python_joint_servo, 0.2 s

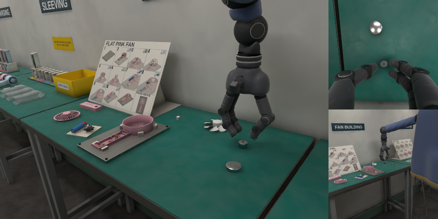R joints 105 16 -114 79 -73 18 51, 884 -48 55, -1 0 -100, -20 98 1, 30, tips 0 -27 176, 15 25 178, -15 25 178. Torso joints 596. Base. Camera 360 -445 376, 52 78 -36, 81 -58 -7
arm.servo_j([1.825, 0.287, -1.996, 1.387, -1.269, 0.309, 0.893])
arm.gripper.move(0.030)
arm.move_thumb(0.000, -0.027, 0.176)
arm.move_index(0.015, 0.025, 0.178)
arm.move_middle(-0.015, 0.025, 0.178)
torso.move(0.596)
base.move(0.000, 0.000, 0.000)

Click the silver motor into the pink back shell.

arm.servo_j([1.811, 0.288, -1.998, 1.385, -1.258, 0.295, 0.893])
arm.gripper.move(0.025)
arm.move_thumb(0.000, -0.024, 0.176)
arm.move_index(0.015, 0.023, 0.178)
arm.move_middle(-0.015, 0.023, 0.178)
